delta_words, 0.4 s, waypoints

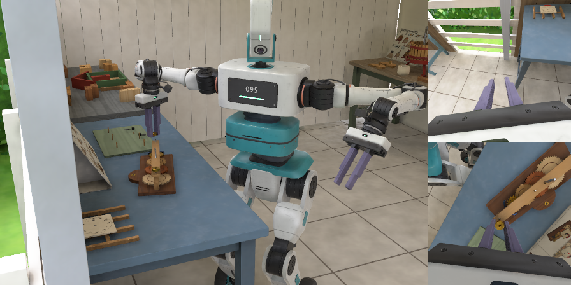R -248 669 1845, -1 100 1, -67 0 -74, 25. L 377 643 1323, -52 75 -41, -62 0 78, 30. Base. Camera 784, 0 36 93, 100 1 0

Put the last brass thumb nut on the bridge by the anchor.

R right 7 down 4 near 4 tipnear 1 close 23 L right 0 B500500500
